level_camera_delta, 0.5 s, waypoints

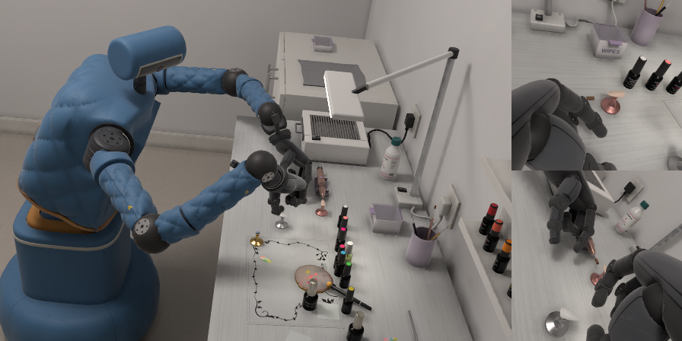R 154 869 1207, 10 99 6, 69 -12 71, 9, tips 17 28 107, 26 64 109, 6 43 75, -13 40 66. L 182 899 1353, -16 66 -73, -97 -23 0, 16, tips 17 -24 124, 26 -69 125, 6 -44 75, -13 -41 66. Camera 941, 5 53 84, 100 -9 0

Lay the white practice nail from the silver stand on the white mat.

R501536521500498499500t500500500i500500500m500500499r500500500 L500500500t500500500i500500500m500500500r500500500
